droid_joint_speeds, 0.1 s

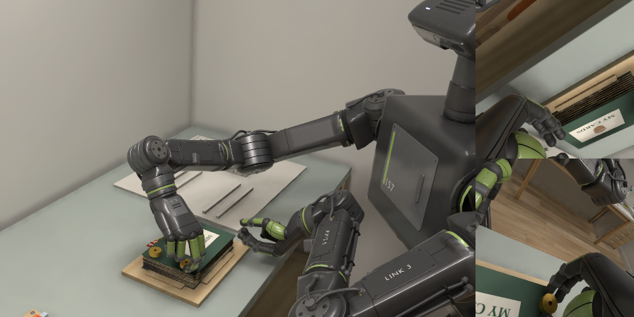R joints 62 19 -49 69 93 -100 -80, 495 -73 915, 1 5 -100, -55 84 4, 21, tips 15 30 124, 24 67 125, 6 64 125, -10 40 65, -21 39 59. L joints 60 6 -97 124 8 -86 -95, 359 -142 938, 83 -56 0, 6 10 99, 14, tips 15 -32 124, 24 -61 125, 6 -61 125, -10 -40 66, -22 -40 59. Torso joints 412. Base. Camera 567 738 1528, -18 -89 -42, -98 17 7

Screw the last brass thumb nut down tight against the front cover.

[-0.36, 0.36, 0.24, 0.79, -0.23, 0.70, 1.35, 0.97, 0.001, 0.015, -0.005, 0.000, -0.013, -0.005, 0.000, 0.000, 0.000, 0.000, 0.000, 0.000, 0.000, 0.000, 0.000, 0.00, 0.00, 0.00, 0.01, 0.00, -0.01, 0.00, 0.85, 0.000, 0.000, 0.000, 0.000, 0.000, 0.000, 0.000, 0.000, 0.000, 0.000, 0.000, 0.000, 0.000, 0.000, 0.000, 0.000, 0.000, 0.000, 0.00]
